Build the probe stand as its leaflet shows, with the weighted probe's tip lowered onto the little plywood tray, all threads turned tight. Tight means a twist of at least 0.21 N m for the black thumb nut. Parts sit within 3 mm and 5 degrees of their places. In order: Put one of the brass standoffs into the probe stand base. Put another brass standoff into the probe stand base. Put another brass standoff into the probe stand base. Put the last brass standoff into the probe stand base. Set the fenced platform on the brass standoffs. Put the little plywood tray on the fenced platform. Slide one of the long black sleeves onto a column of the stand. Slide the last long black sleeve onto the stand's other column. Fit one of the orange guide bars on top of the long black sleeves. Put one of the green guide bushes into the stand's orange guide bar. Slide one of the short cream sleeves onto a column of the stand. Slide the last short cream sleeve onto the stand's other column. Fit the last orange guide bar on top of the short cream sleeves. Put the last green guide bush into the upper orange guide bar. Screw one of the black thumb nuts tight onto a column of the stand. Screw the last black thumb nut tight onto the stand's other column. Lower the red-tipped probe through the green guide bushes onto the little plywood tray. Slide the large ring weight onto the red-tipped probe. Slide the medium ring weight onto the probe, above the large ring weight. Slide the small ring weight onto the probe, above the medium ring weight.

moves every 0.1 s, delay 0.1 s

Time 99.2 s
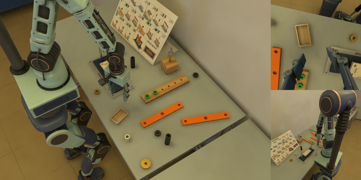C554 R476764427500600502420499560062e435617433

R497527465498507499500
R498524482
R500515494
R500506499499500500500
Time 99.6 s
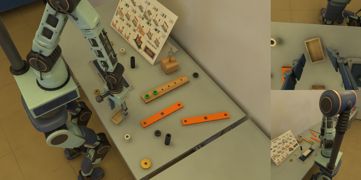C554 R475774417500600501424500565062e445622426

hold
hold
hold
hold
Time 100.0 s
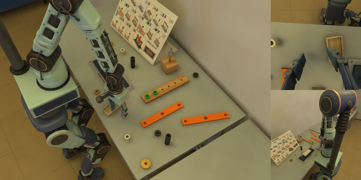C554 R475774417500600500424500565062e445622427

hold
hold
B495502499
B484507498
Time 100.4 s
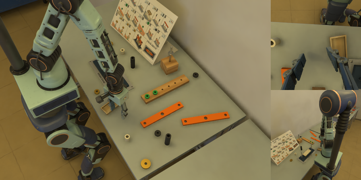C554 R474775417500600500424500565062e445622426

B473513497
B471514496
B479510497
hold
